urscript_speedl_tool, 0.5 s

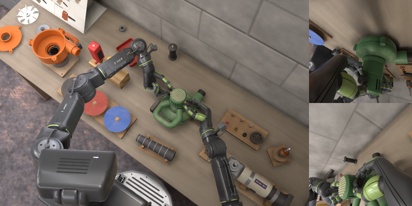R 85 1218 454, -79 1 62, 55 45 70, 22, tips 15 28 124, 24 65 125, 6 65 125, -10 40 66, -22 39 59. L -2 1218 521, 79 0 -62, 37 -80 47, 22, tips 15 -28 124, 24 -66 125, 6 -64 126, -10 -41 66, -22 -39 59. Base. Camera 1363, -5 93 36, 100 5 0

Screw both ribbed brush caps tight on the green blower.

speedl(in_tool([0.000, 0.000, -0.001, 0.02, 0.01, 1.01]), a=5) # right
rq_move(252) # right
set_thumb([0.005, 0.052, -0.021]) # right
set_index([-0.004, -0.023, -0.009]) # right
set_middle([-0.001, -0.021, -0.011]) # right
set_ring([0.000, 0.000, -0.006]) # right
set_little([0.002, 0.000, -0.006]) # right
speedl(in_tool([0.000, -0.001, 0.000, -0.01, -0.01, 1.01]), a=5) # left
rq_move(255) # left
set_thumb([0.006, -0.057, -0.024]) # left
set_index([-0.004, 0.025, -0.010]) # left
set_middle([-0.002, 0.026, -0.014]) # left
set_ring([0.000, 0.001, -0.004]) # left
set_little([0.000, 0.000, -0.003]) # left
set_base([0.000, 0.000, 0.000])
